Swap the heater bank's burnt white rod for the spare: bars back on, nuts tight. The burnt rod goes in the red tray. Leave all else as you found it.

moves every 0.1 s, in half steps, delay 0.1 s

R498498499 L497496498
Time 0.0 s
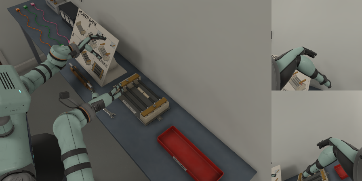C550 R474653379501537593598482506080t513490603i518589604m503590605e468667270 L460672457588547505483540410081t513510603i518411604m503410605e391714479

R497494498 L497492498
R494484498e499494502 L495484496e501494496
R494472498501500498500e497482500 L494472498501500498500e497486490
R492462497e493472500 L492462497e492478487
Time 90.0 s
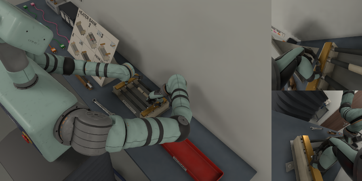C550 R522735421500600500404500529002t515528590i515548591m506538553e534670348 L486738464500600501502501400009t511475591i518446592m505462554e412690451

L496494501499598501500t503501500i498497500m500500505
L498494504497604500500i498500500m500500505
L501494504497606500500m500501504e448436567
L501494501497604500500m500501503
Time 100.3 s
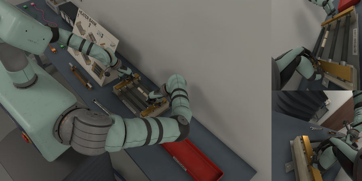C550 R522735421500600500404500529002t515528590i517548591m506538553e534670348 L487738465500600501400500498010t514477590i514444592m506464563e397663476

hold
Lt500499500i500501500
L499498499500498500500t500495500i500505500
L499500499
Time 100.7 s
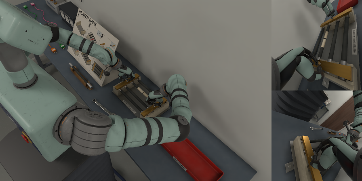C550 R522735421500600500404500529002t515528590i517548591m506538553e534670348 L487738465500600500400500497009t514476590i515446592m506464563e397663476

L499500499500498500500i501505500
L499498499500494500500i500501500
L497496500500488500500t500499500
L496496498500478500500t500503500i500501500
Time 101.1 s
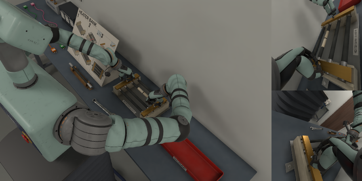C550 R522735421500600500404500529002t515528590i517548591m506538553e534670348 L487738465500600500400500492004t514472591i515448592m506464563e396665475

L497496500500468500500t501500499i501505498m500500499
L497496500500458500500t501496497i502508496m500500497
Rt503507497 L496498498501448499500t501493496i502509495
L497498497501438499500m500500497
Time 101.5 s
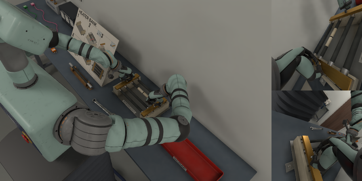C550 R522735421500600500404500529002t515528590i517548591m506538553e534670348 L487738465500600499408500462002t515472589i516451591m506464560e395672472

L496498498503430500500t500494498i501508497m500500497e521540473
L496498496501424501500
L497498494501418501500m500500497
L496498496503416500500i501508496
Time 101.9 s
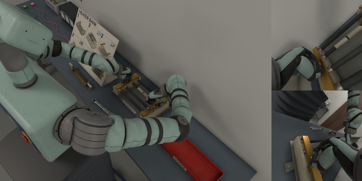C550 R522735421500600500404500529002t517528590i517548591m506538553e534670348 L486738465500600499444499417002t515472589i516451592m506464557e401682465

L496498496503416500500t501494497m500500497
L497500494501420501500e555536438
L497498494501428501500
L499498496501436501500m500499498
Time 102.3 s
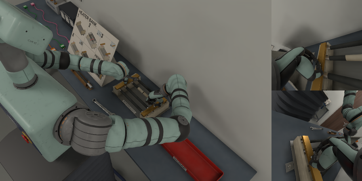C550 R522735421500600500404500529002t517528590i517548591m506538553e534670348 L486738465500600499495499400002t515472589i516452591m506464555e409689455

L499498496501444501500
L497496497503454500500
L497496497501464501500
L499498499501480501500
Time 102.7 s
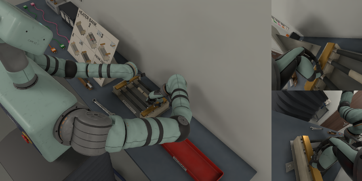C550 R522735421500600500404500529002t517528590i517548591m506538553e534670348 L486738464500600499537499407002t515472589i516452591m506463553e419693441

L499498499
Lt501495498i501506497
Lt500497499i500503498
Lt500498500i500503499
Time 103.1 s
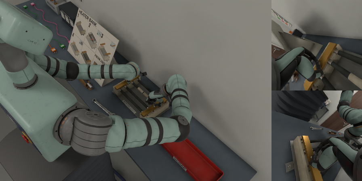C550 R522735421500600500404500529002t517528590i517548591m506538553e534670348 L486738464500600500539500408003t515472589i515451591m506463553e420693440

L499492499m500500501
L497488500
Rt500507497 L497486500
L497486497t501496499i501505498e503496506
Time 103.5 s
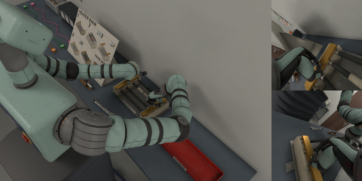C550 R522735421500600500404500529002t517528590i517548591m506538553e534670348 L486736464500600500539500408003t515473590i515451592m506463554e420693440

L497488497
hold
L497494500
hold
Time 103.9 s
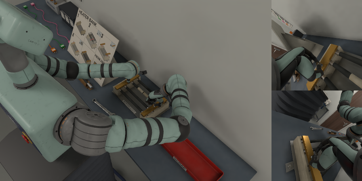C550 R522735421500600500404500529002t517528590i517548591m506538553e534671348 L486735464500600500539500408003t515473590i515452592m506463554e420693441

hold
R493496474500518500500 L486496485500514500500
R488496449500536500500 L476496471500530500500
R484496433500542500500 L469496461500536500500t500495498
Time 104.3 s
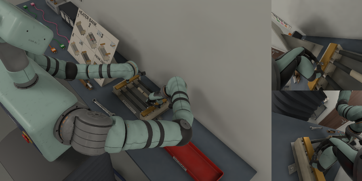C550 R521735415500600500409500541002t517528590i517548591m506538553e537670339 L484735461500600500529500404003t515473590i515452592m506463554e415696441

R483496429500544500500 L468496459500538500500t500494497i501505497
R484496430501546501500 L468498459499540501500t500493497i501506497m500500499e450516514
R486496431501546501500 L468498462499540501500i501507496e451512512
R486496431499546501500 L469496463499538501500t501492497i501508496e454504521
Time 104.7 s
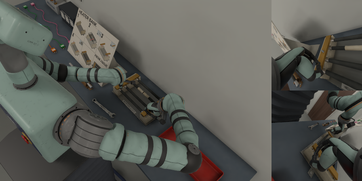C550 R518734399501600501429500571002t517528590i517548591m506538553e539667316 L477734452500600501498501400003t515472590i515452592m506463553e404700444

R484498433499546501500 L469496463499538501500t501491496i502508495
R483498431500546500500 L468498462499538501500
R484496430500546500500 L469498461499540499500
R484496430500546500500 L469498461499540499500
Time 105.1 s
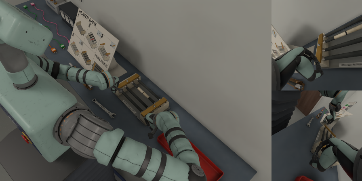C550 R515734384501600500459500591002t517528590i517548591m506538553e536661298 L471734443500600501468501405002t515472590i516452592m506463553e394698450

R483498431501546501500 L469502463499538501500e469478534
R484504433501546501500 L472518466499534501500e475476532
R485516437500544500500 L474538469499530501500e479482525
R488542454499532499500 L484554482499520501500e487492512
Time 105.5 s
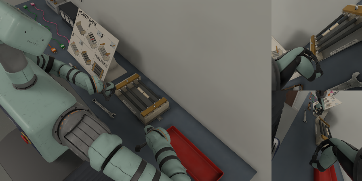C550 R513735371500600501489499599002t517528590i517548591m506538553e530660285 L465738436500600501447501415002t515472590i516452592m506463553e389695455

R493564474499518499500 L493560495e496500501
R498566489 L497552500e500502497
R499556499500502500500 L499538501499500499500
R499540501 L499524501
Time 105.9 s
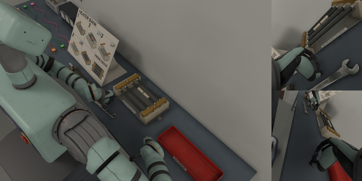C550 R512750365500600500501500600002t517528590i517548591m506538553e520671279 L464751435500600500442500419002t515472590i516452592m506463553e388694456

R497524500 L499516501t502495498i500506497
R497508500 L497508500t501497499i499504498
hold
Lt501496499m500500501
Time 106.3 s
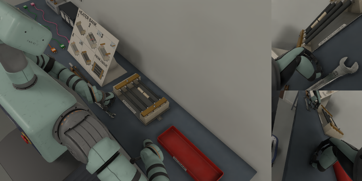C550 R512754366500600500501500600002t517528590i517548591m506538553e519673279 L464754435500600500442500419003t515473590i515452592m506463553e388695455

hold
Li501504499
hold
hold
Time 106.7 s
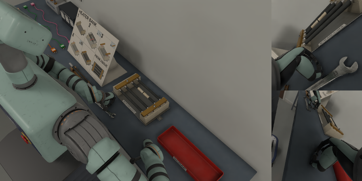C550 R512754366500600500501500600002t517528590i517548591m506538553e519673279 L464753435500600500442500419003t516473590i515452592m506463554e388695455

R499498501 Lt500495498i501504498
Lt500494497i501505497
R499496501 Lt500493497i501506497m500500499
Lt500496498i500504498
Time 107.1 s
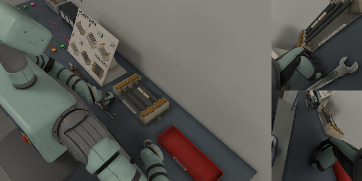C550 R512754366500600500501500600002t517528590i517548591m506538553e519673279 L464754435500600500442500419003t516472590i516452592m506463554e388695455

hold
Rt500504499i500496498 Lt500498499i500502499
Rt500501500i500499500 Lt500499500i501500500m500500501
Rt500499500i500501500 Lt500501500i500499500
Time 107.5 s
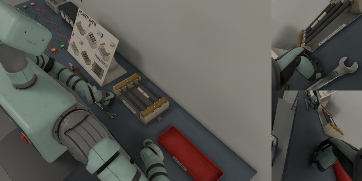C550 R512754366500600500501500600003t517527590i517548591m506538553e519673279 L464754435500600500442500419003t515473590i515452592m506463553e388695455

Rt500498500i500502500 Lt500501500i500498500
Rt500498499i500502499 Lt500502500i500498500
Rt500497500i500503499 Lt500503500i500497500
Rt499492501i499510500m500499504 Lt499509500i499489500m500501503
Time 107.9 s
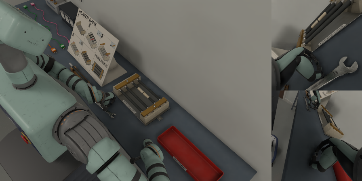C550 R512754366500600500501500600007t517525590i517551591m506538553e519673279 L464754435500600500442500419007t515475590i516449591m506463554e388695455

Rt498490501i498513501m500499506 Lt499511500i498483499m500500505
Rt497492501i497511501m500499507 Lt498508501i497482499m500500505
Rt497494500i498506500m500500505 Lt499504500i498487499m500500505
Ri498504500m500500504 Li499496500m500500504
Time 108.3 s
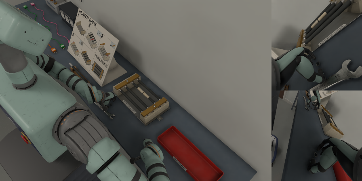C550 R512753366500600500501500600022t514515591i514563592m506536559e519673279 L464754435500600500442500419025t514485591i513431590m506463559e388695455

Lt499501500i500503501
Rt500500499i498502500 Li500506501
Li500506501
Rt500501500
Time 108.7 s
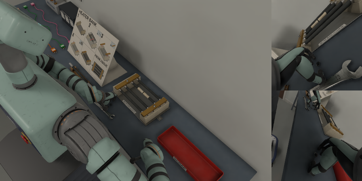C550 R512753366500600500501500600024t513514590i513565591m506536562e519673279 L464753435500600500442500419025t513486591i513434591m506463562e388695455

Li500503501
hold
hold
R499486501 L499482499
R497464500i499500500 L499454499
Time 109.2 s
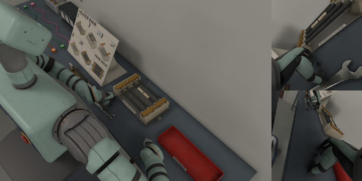C550 R512753366500600500501500600024t513514591i513565591m506536562e520673279 L464752435500600500442500419023t513486591i513437592m506463562e388695456

R499444499i500499500 L499430501500502500500i500499500e498490513
R499432499 L500418503503504500500e504484516
R498428510502496496500 L508424512508518500500i500498499e509472527
R502432526503492492500 L518442522518540502500e514448547
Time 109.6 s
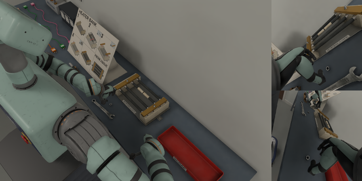C550 R512739366501600501500499600023t513514591i513565592m506536562e523664278 L465736436500600503436502423024t513486591i513436592m506463562e388691460

R507448548505484485500 L524464532525556501500e515432557
R510470570508476476500 L528482537528562501500e511424556
R512484581510472472500 L527492538530564500500e508424547
R512490584511470471500 L527494538530566500500
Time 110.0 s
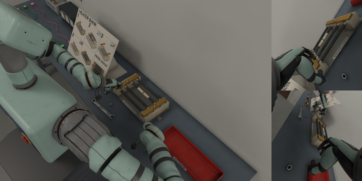C550 R515731381517598508483495598023t513514591i513564592m506536562e528668287 L472731444505597524409515461024t513486591i513436591m506463562e391675471

R511492583511470471500 L525494536528566501500
R512492581511470468500 L525492536528566501500
R512492581513470469500 L525494539528566501500e509432524
R512492581511472471500 L525494539528566501500e515434519
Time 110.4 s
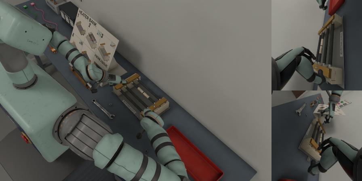C550 R518730398534592520462494592023t513514591i513564592m506536562e531673297 L478730452518591538402517508024t513486591i513436591m506463562e392664476

R514492583511472471500 L525494539528566501500e515440513
R515492581511470471500 L525496539528566501500e517448509
R510504567509476475500 L524500538527564500500e520464504
R507522546508484482500 L521506535525560501500
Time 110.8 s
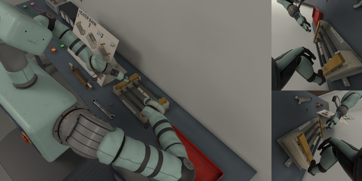C550 R522730418548579537440498580023t513514591i513564592m506536562e534677316 L485730462541580543422507562024t513486591i513436591m506463562e396650480

R502532523505490490500 L515520525520544501500
R500534506 L507538510508520500500
R499530499 L501542501
R497524497 L497534497500502500500
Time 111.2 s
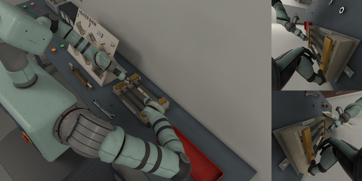C550 R523738422549577541437500577023t513514591i513564592m506536562e532681319 L488737465550577541437500577024t513486591i513436591m506463562e398655478

R497516497 L497518500
L499506499
hold
hold
Rt501500500 Lm499501501
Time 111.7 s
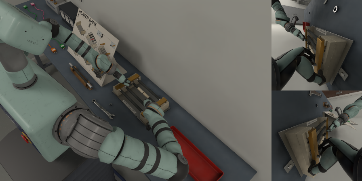C550 R523740422549577541437499577023t513515591i513564592m506536562e531682319 L488740465550577540437500578024t513486591i513436591m505463562e397658477

hold
Lm499501502
hold
Lm500500502
hold
Lm500499501
hold
R501498499t501504500i501495500 Lt501495500i501505501m501499500
R501500499 L500500500
R501500499i501495500 L500502500
R501502499i500495500 L500502500i500505500m500500501
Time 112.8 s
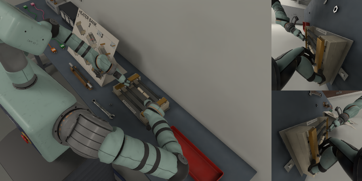C550 R523740421549577541437500577019t513517590i514560592m506536562e531682319 L488740465550577540437500578019t513482591i514439592m505463561e398658477

R501502499t500497500i500495500 L500504500i500501499
Rt500499500i500499500 Lt501498500
Rt501503499i501495498 L501502501t501500500i501503499
Rt501509498i501491496m500500498 Lt501496499i501508498m500500499
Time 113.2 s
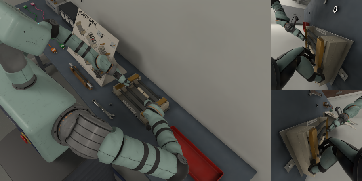C550 R523740421549577541437499577018t513517590i514559592m506536561e531682319 L488740465550577540437500578017t513481590i514440592m505463561e398658477

Rt501511497i502488494m500500497 Lt502491498i502512496m500500497
Ri502489495 Lt501490497i502513495
Rt501509498i502487495m500500497 Lt501491498i502513495m500500497
Lm500500497
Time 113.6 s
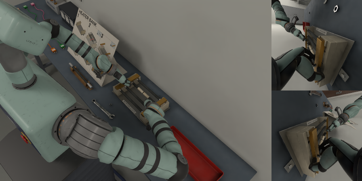C550 R523740422549577541437499577013t513521589i514558592m506536558e531682319 L488740465550577540437500578013t513478590i514442591m505463558e398659477

R503500497499500499500m500500497
Lm500500497
hold
R501496499m500500498 L498494504
R501486499 L498482504m500499498
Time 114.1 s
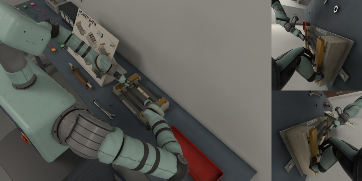C550 R523740421550577541437500577013t513522590i514559592m506536555e531682319 L488740465550577540437500578013t513478590i514441592m505463555e398658477

R503474497 L500470503
R499468499t501510496i502488495m500501499 L499466499t501492497i502510497
R495466494 L496466487500504500500t500492497i501508497
R493466490t500511495m500501499 L496466469500510500500t500491496i502509496
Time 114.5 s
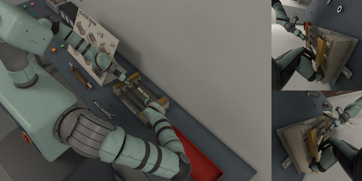C550 R524736421550577540437500577011t515522590i515554591m506537554e533679318 L488735465550577540437500578011t515478591i515446591m505462553e398652479

R485472475500506500500 L494476446500518500500t500490495i502510495
R471486454500514500500 L490488425500526500500t500489495i502511495
R463494436500518500500t500510496i502489495 L489494412500532500500
R460496430501518499500t500511495i502488494 L489496409500534500500
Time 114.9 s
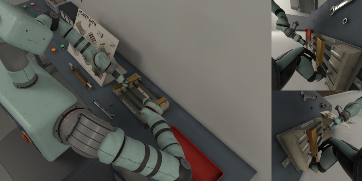C550 R520732414552577537442500582011t515523591i514555592m506538553e529682309 L487732452556577532451500587011t515477591i515445592m505462553e401650479

R460498430501520499500 L491496410500534500500
R460500433500520500500 L491498410500534500500
R460500433500520500500 L489498412500534500500
R459500432500520500500 L489498412499532501500
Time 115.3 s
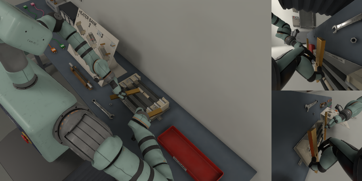C550 R513732400557577530453500588011t515523591i514554592m506538553e521687298 L486732433562576519472499596011t515477591i515445592m505462553e406650477

R460502433500520500500 L489498412499532501500
R462510435500518500500 L491498410500534500500
R468526448499514499500 L490508419500530500500
R480548469500508497500 L493528433500524500500
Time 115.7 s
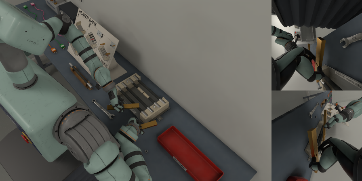C550 R504735384560577521468500595011t515523591i514554592m506538553e505691282 L484733411564577500500500600011t515477591i515445592m505462553e418651471

R489558488500504500500 L495550456500518500500
R494556497 L495564483
R496544501500500500500 L496558498
R496528501 L494540503
